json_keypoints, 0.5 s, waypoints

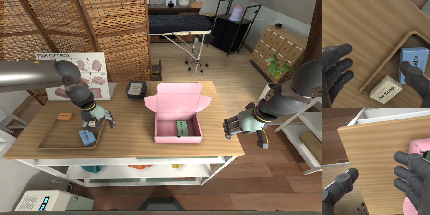R 401 -310 1033, 18 0 -98, 3 100 1, 53, tips 0 -36 145, 23 34 146, 0 34 146, -23 34 146. L 477 296 953, 0 0 -100, -52 86 0, 70, tips 0 45 145, 23 -43 146, 0 -43 146, -23 -42 146. Base. Head 0 49. Camera 133 0 1489, 66 0 -75, 0 -100 0
{"right": {"points": [379.1, -310.7, 1151.3, 399.9, -346.5, 1033.0, 401.8, -274.0, 1033.6], "thumb": [0.0, -35.8, 144.7], "index": [23.0, 34.4, 146.2], "middle": [0.0, 34.4, 146.4], "ring": [-23.0, 34.4, 146.3]}, "left": {"points": [477.3, 296.5, 1073.1, 454.1, 334.7, 952.9, 500.6, 257.4, 953.3], "thumb": [0.0, 44.8, 144.6], "index": [23.0, -43.0, 146.3], "middle": [0.0, -43.1, 146.4], "ring": [-23.0, -42.4, 146.2]}, "base": [0.0, 0.0, 0.000], "head": [0.000, 0.848]}

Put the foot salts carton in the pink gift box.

{"right": {"points": [379.1, -309.3, 1151.7, 399.8, -345.4, 1033.4, 401.7, -272.9, 1033.9], "thumb": [0.0, -35.9, 144.6], "index": [23.0, 34.5, 146.3], "middle": [0.0, 34.7, 146.5], "ring": [-23.0, 34.7, 146.4]}, "left": {"points": [468.8, 399.5, 1057.9, 440.6, 434.5, 938.0, 496.6, 364.4, 937.9], "thumb": [0.0, 44.7, 144.7], "index": [23.0, -43.3, 146.3], "middle": [0.0, -43.4, 146.4], "ring": [-23.0, -42.7, 146.2]}, "head": [0.001, 0.848]}
